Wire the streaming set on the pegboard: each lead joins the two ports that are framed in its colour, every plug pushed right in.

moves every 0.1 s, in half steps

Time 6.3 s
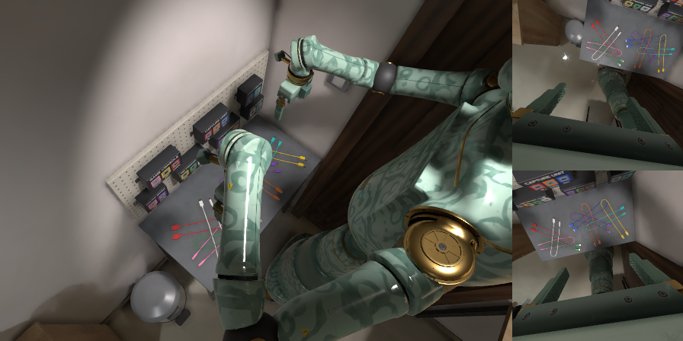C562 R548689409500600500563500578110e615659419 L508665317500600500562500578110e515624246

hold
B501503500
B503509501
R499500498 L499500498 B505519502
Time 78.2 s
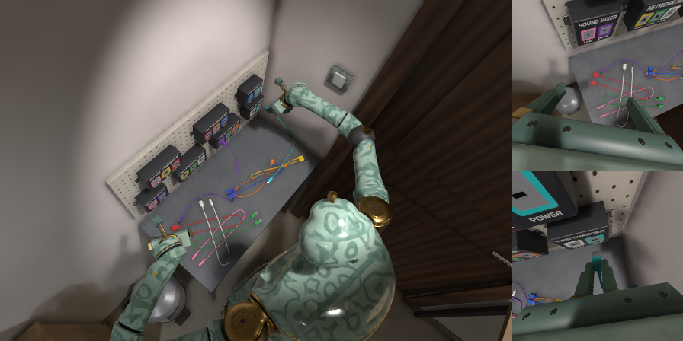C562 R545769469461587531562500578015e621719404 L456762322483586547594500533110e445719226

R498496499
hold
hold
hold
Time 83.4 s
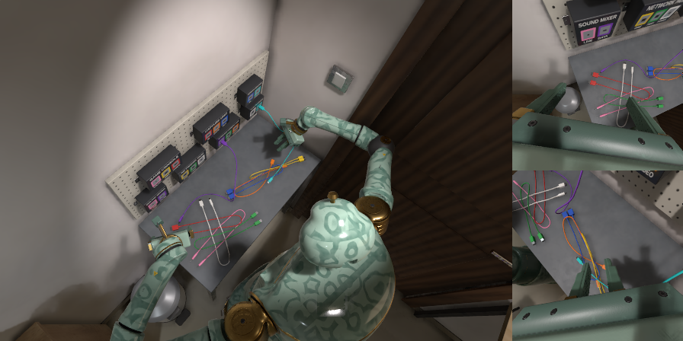C562 R555785426454587481462499592026e641724398 L456762322483586547594500533110e445719226

R497570429498436499500
R496576432500436500500
R496580439500442500500
R497576451500460500500
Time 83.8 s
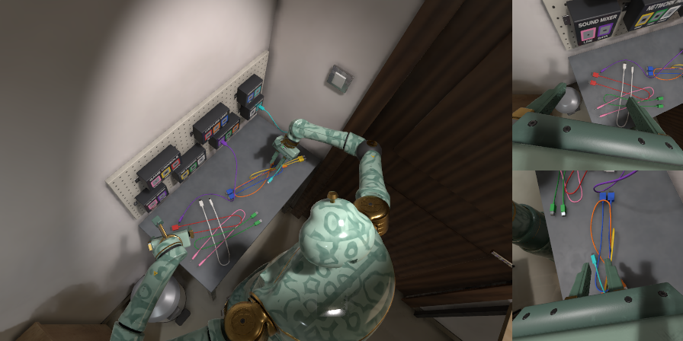C562 R554802412467587462425500566026e634733399 L456762322483586547594500533110e445719226

R498566468500476500500
R500536485500488500500
hold
R500500500
hold
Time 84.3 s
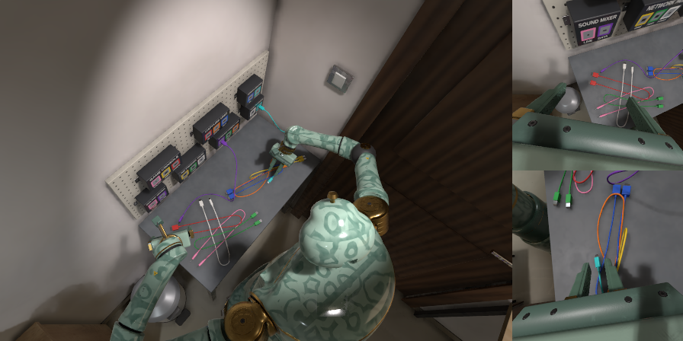C562 R554809409470586460420500560026e630738398 L456762322483586547594500533110e445719226

R502504501500502500490
R514526510500506500500
R524550517500510500500
R518550511500508500500
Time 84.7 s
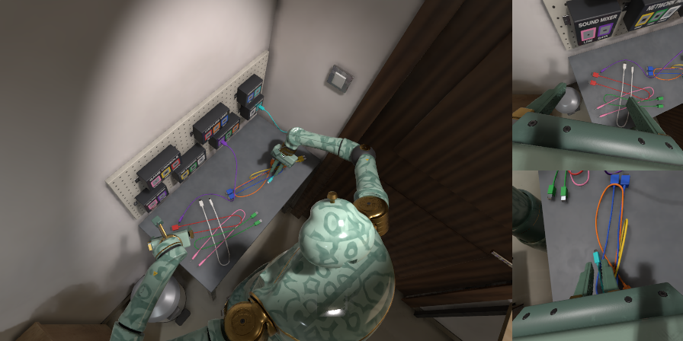C562 R557815411469586461422501563016e631740397 L456762322483586547594500533110e445719226

R507536504502504501500e495510496
R502524501
R500518500
R500512500
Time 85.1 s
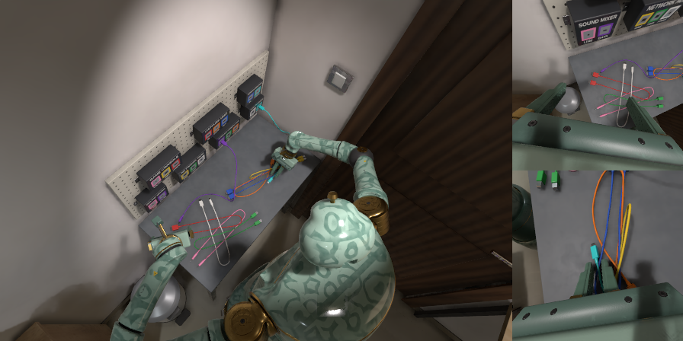C562 R558821412468587462423500564016e629742396 L456762322483586547594500533110e445719226

R500508500
hold
hold
R500498500500500500484
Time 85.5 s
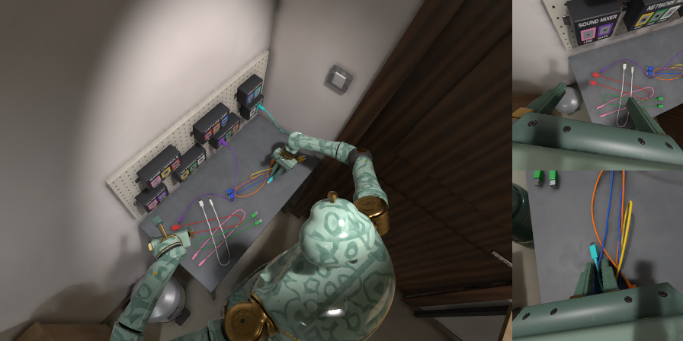C562 R557822412468587462424500564016e629743396 L456762322483586547594500533110e445719226

hold
hold
hold
hold
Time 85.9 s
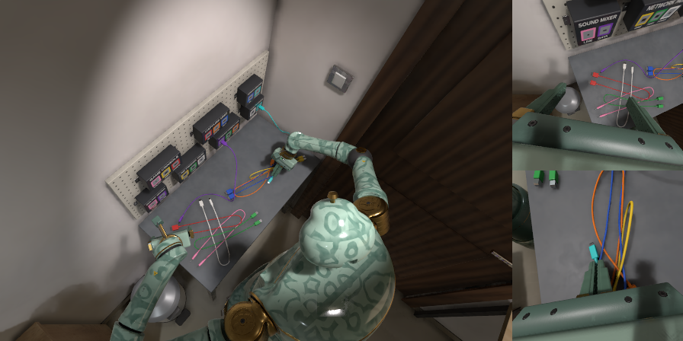C562 R557822412468587462424500564003e629743396 L456762322483586547594500533110e445719226

hold
R496466484
R487440465
R473462439
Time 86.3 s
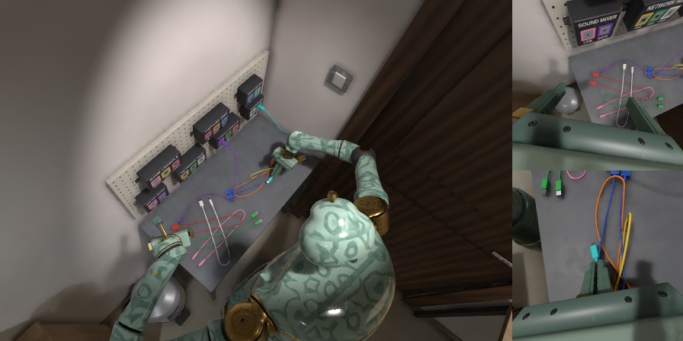C562 R556816409468587462424500565003e632740397 L456762322483586547594500533110e445719226

R462502419
R460526427
R465532445
R482530468
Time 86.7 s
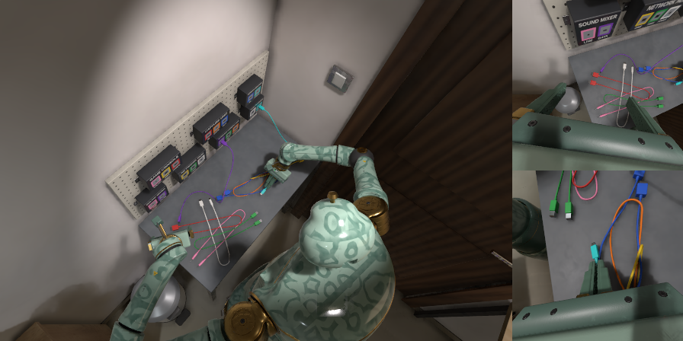C562 R548819394468587462423500564003e629744396 L456762322483586547594500533110e445719226

R494522490
R500514500
R500506500500500500512
R500502500
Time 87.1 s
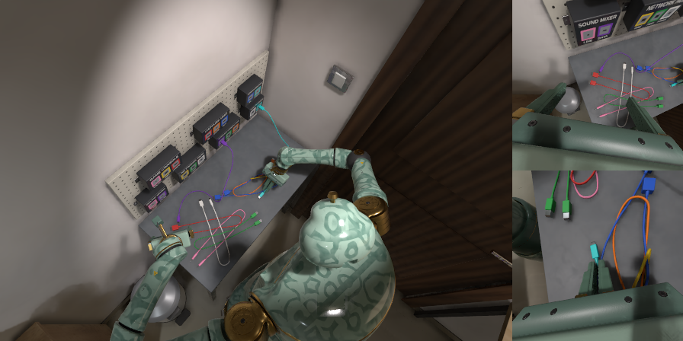C562 R547823392468587462424500564006e628746395 L456762322483586547594500533110e445719226

hold
hold
R500496500
R500478500
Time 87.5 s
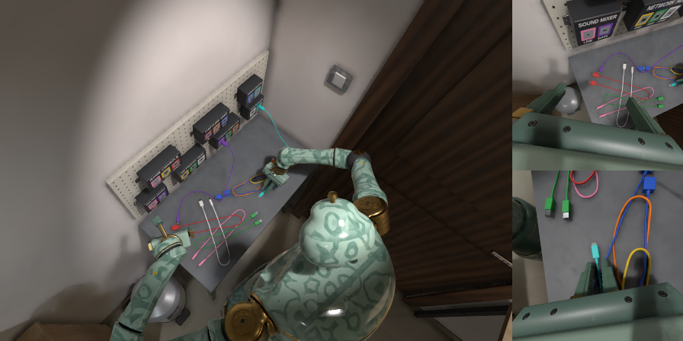C562 R547823392468587462424500564015e628746395 L456762322483586547594500533110e445719226

R501458498
R498446493e511470513
R496448493
R495468495
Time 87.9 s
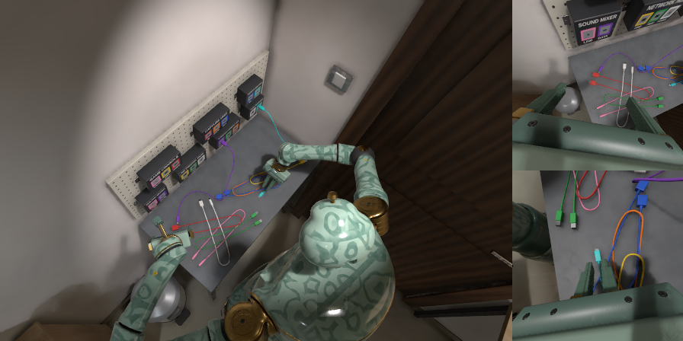C562 R547813391468587462424500565015e630740397 L456762322483586547594500533110e445719226

hold
hold
hold
hold
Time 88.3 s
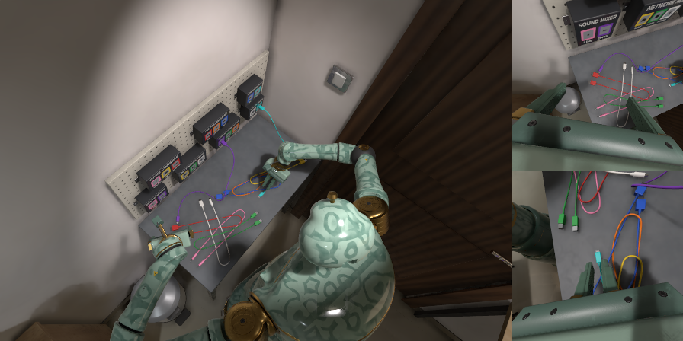C562 R546811391468587462424500565015e630740397 L456762322483586547594500533110e445719226

R491528487500504500504
R483552479500510500500
R487550486
R497534495
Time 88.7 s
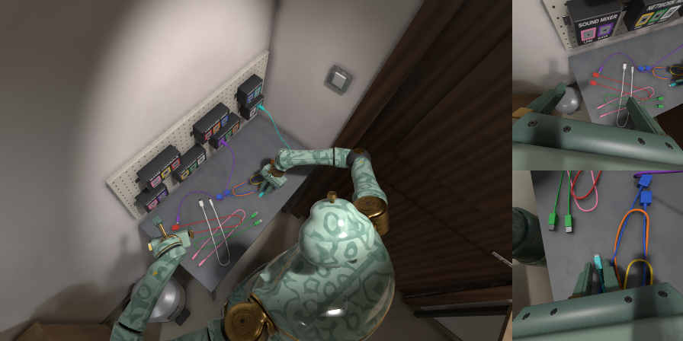C562 R544820388466587463426500568019e628744396 L456762322483586547594500533110e445719226

R502524501
R500518500
R500512500
R500508500
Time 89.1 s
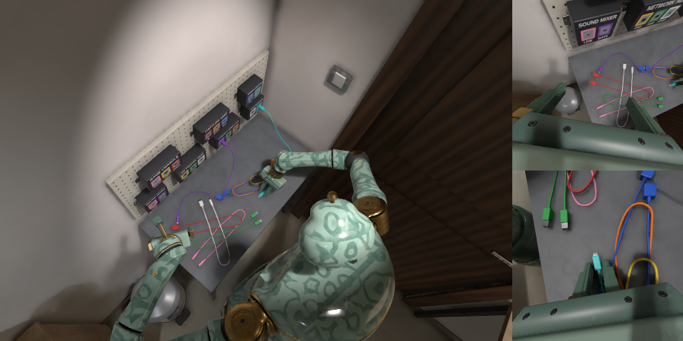C562 R544824388466587463426500568019e627746395 L456762322483586547594500533110e445719226

hold
hold
R501504498500500500481
hold
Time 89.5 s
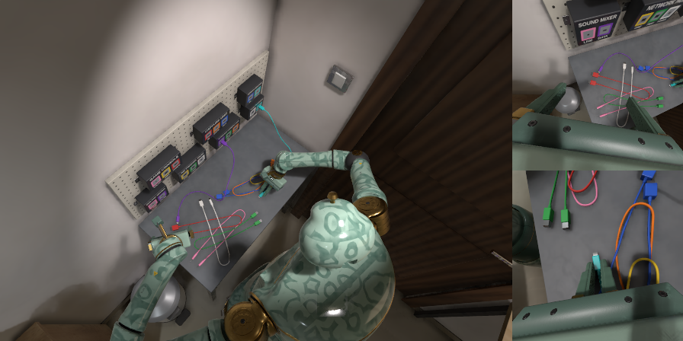C562 R544824388466586463426499568012e627747395 L456762322483586547594500533110e445719227

hold
hold
hold
hold
R499462504500504500500
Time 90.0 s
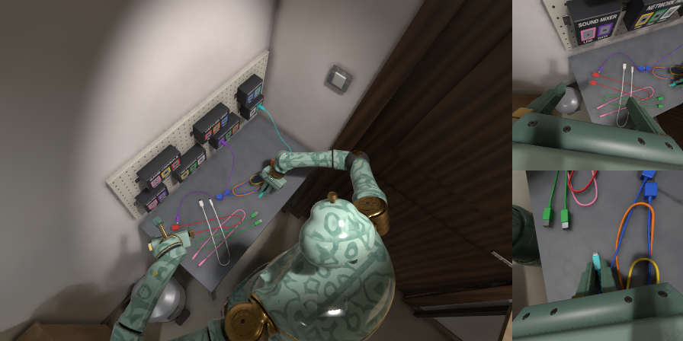C562 R544824388466586463426500568012e627747395 L456762322483586547594500533110e445719226

R499418510500508500500
R501392519501520498500
R501388525498530499500
R501384535498538499500
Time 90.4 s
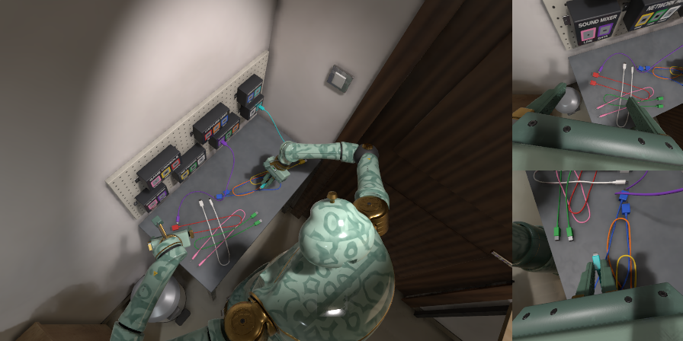C562 R544803392461587469437500578012e634736398 L456762322483586547594500533110e445719226

R500386546498544499500
R500392552500546500500e530442504
R503394559500550500500
R502398567500552500500
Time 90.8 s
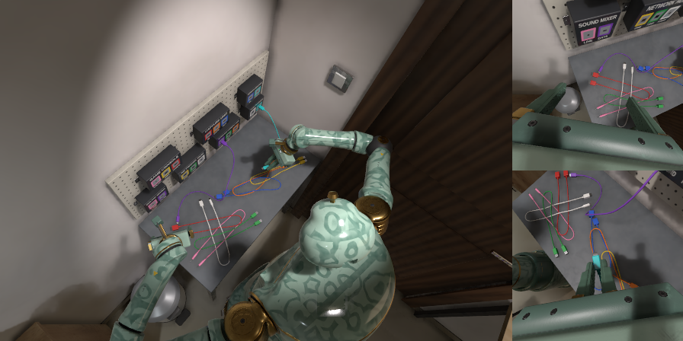C562 R544782402454587482464500593012e640724399 L456762322483586547594500533110e445719226

R503402571500554500500
R502404577500554500500
R502408583500554500500
R504414586500552500500
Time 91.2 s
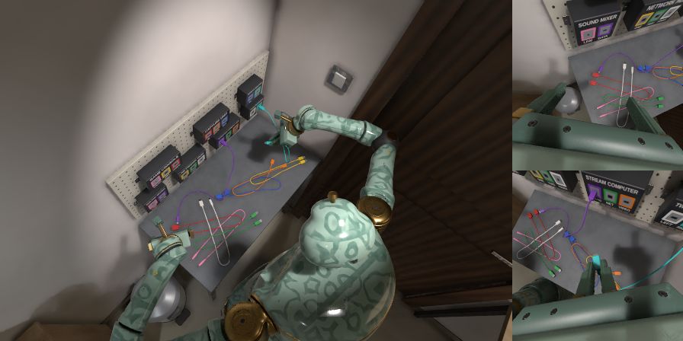C562 R544758421450587505509500600012e641716399 L456762322483586547594500533110e445719226

R502420592500552500500
R500426598500550500500
R497432601500546500500
R491444603502540501500
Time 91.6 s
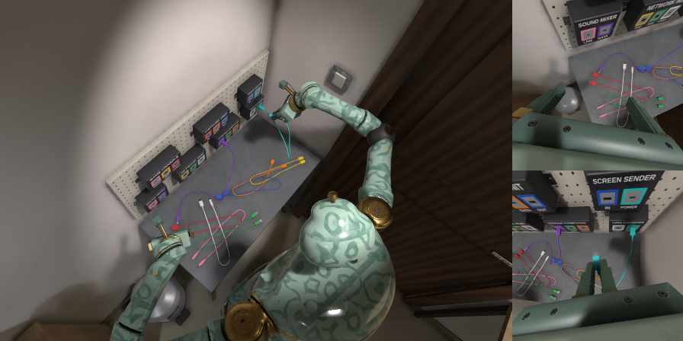C562 R545741442455587522545501589012e634710402 L456762322483586547594500533110e445719226

R485460600502534501500
R477482583502524501500
R471498562502516499500
R478504535
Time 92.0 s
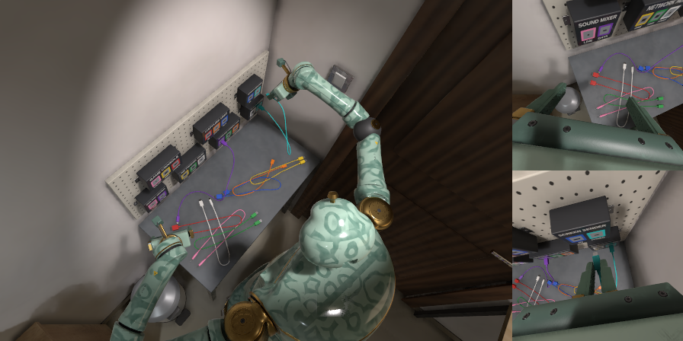C562 R541736459460587529561501580012e619707405 L456762322483586547594500533110e445719226

hold
hold
hold
hold
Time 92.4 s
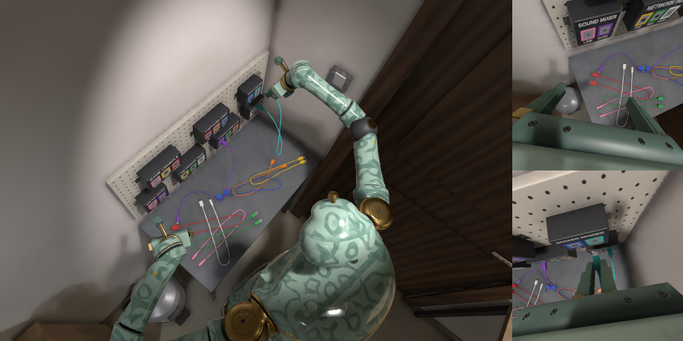C562 R539736462461587531562500578012e617707405 L456762322483586547594500533110e445719226

hold
hold
R500500500
hold
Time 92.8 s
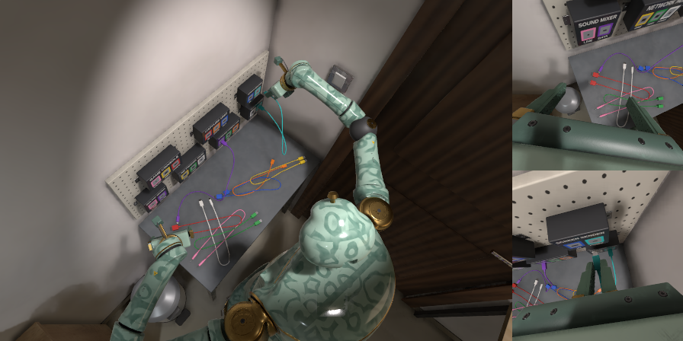C562 R539736462461587531562500578012e617707405 L456762322483586547594500533110e445719226

hold
hold
hold
hold
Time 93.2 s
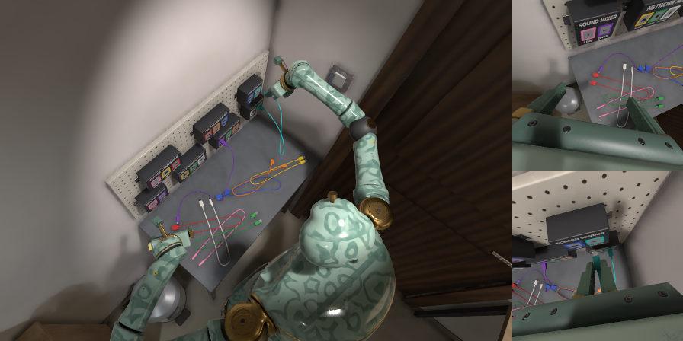C562 R539737462461587531562500578012e617707405 L456762322483586547594500533110e445719226

hold
hold
hold
hold
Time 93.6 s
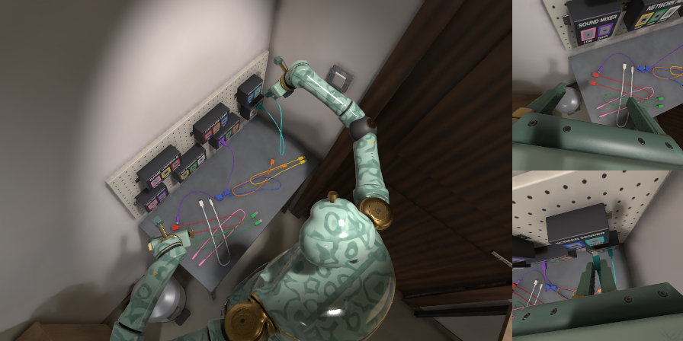C562 R539737463461587531562500578012e617707405 L456762322483586547594500533110e445719226

hold
R496518505
R491534512
R486532515
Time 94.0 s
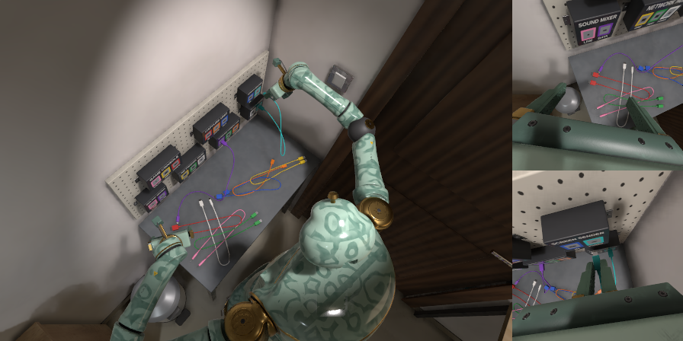C562 R538740464461587531562500578012e616709405 L456762322483586547594500533110e445719226

R486518515
R487508511502500501500
R490500508
R490498506
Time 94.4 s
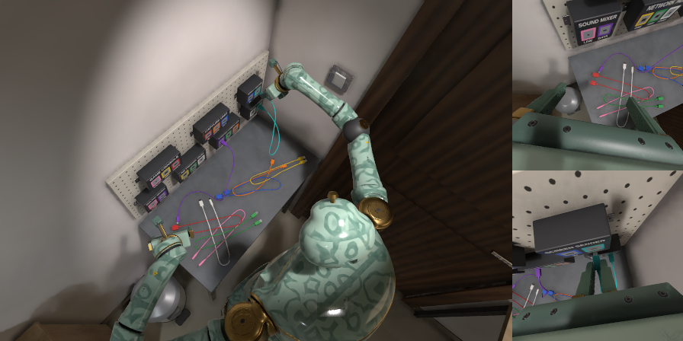C562 R535743467461587531562500578012e612710405 L456762322483586547594500533110e445719226

R492498506
R495498505
R495498505
R493498504
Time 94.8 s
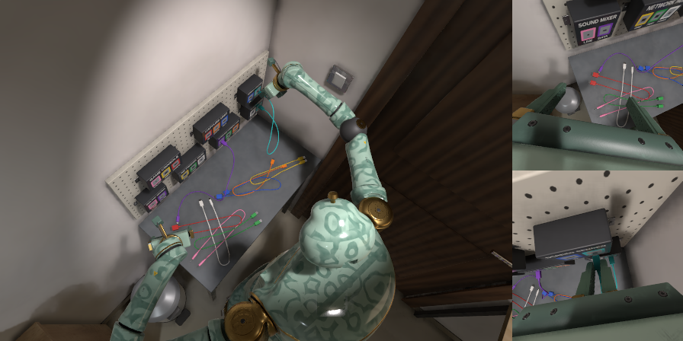C562 R534743468461587531562499579012e609709405 L456762322483586547594500533110e445719226

R492498508
R489498509
R487500511
hold
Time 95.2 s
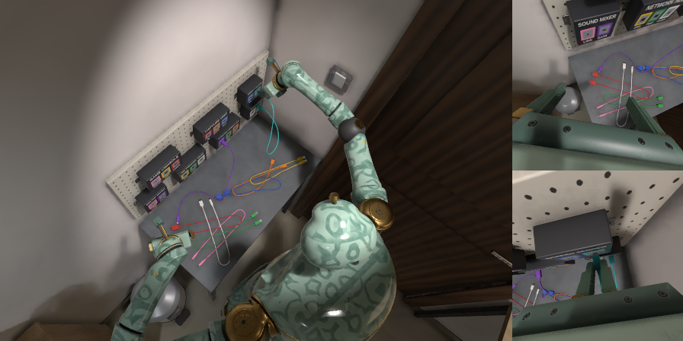C562 R533743468462587530562500579011e607709405 L456761321483586548594500533110e445719226

R489500509
hold
hold
hold
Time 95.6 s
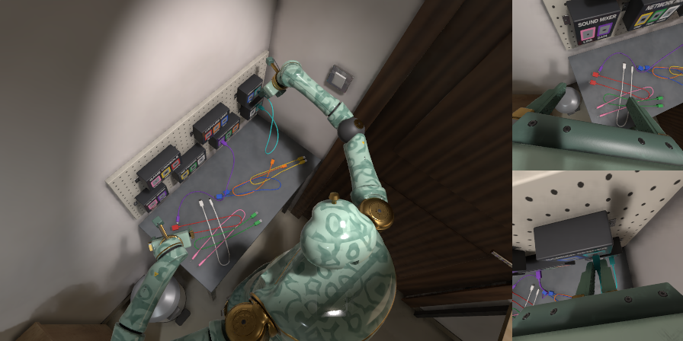C562 R533743468462587530562499579011e607709405 L456761321483586548594500533110e445719226

hold
R489500509504502507500e508498500
R489502509508502510500
R492502508508500510500
